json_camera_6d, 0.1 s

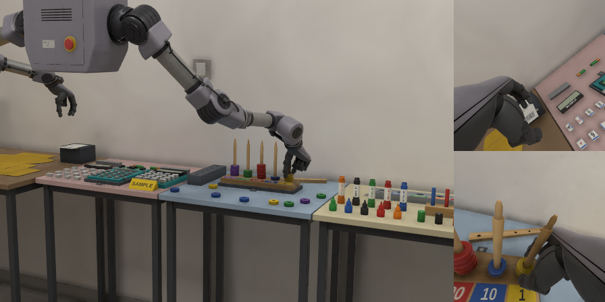R 238 87 2267, -25 91 33, 70 -7 71, 19, tips 15 23 124, 22 69 125, 5 45 63, -12 43 56, -28 40 51. L -686 -161 2572, -1 99 17, -47 14 -87, 48, tips 15 -15 124, 23 -78 125, 5 -78 125, -11 -40 66, -27 -38 59. Base. Camera 526, 1 -99 -17
{"right": {"position": [0.238, 0.087, 2.267], "rotation": [-0.672, -0.408, 0.619, 0.697, -0.065, 0.714], "gripper": 0.019, "thumb": [0.015, 0.023, 0.124], "index": [0.022, 0.069, 0.125], "middle": [0.005, 0.045, 0.063], "ring": [-0.012, 0.043, 0.056], "little": [-0.028, 0.040, 0.051]}, "left": {"position": [-0.686, -0.161, 2.572], "rotation": [0.882, 0.087, -0.462, -0.470, 0.143, -0.871], "gripper": 0.048, "thumb": [0.015, -0.015, 0.124], "index": [0.023, -0.078, 0.125], "middle": [0.005, -0.078, 0.125], "ring": [-0.011, -0.040, 0.066], "little": [-0.027, -0.038, 0.059]}, "base": [0.000, 0.000, 0.000]}

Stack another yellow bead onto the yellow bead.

{"right": {"position": [0.238, 0.087, 2.266], "rotation": [-0.671, -0.407, 0.620, 0.698, -0.065, 0.713], "gripper": 0.021, "thumb": [0.015, 0.021, 0.124], "index": [0.022, 0.071, 0.125], "middle": [0.005, 0.045, 0.063], "ring": [-0.012, 0.043, 0.056], "little": [-0.028, 0.041, 0.051]}, "left": {"position": [-0.686, -0.161, 2.572], "rotation": [0.882, 0.087, -0.462, -0.470, 0.143, -0.871], "gripper": 0.048, "thumb": [0.015, -0.015, 0.124], "index": [0.023, -0.078, 0.125], "middle": [0.005, -0.078, 0.125], "ring": [-0.011, -0.040, 0.066], "little": [-0.027, -0.038, 0.059]}, "base": [0.000, 0.000, 0.000]}
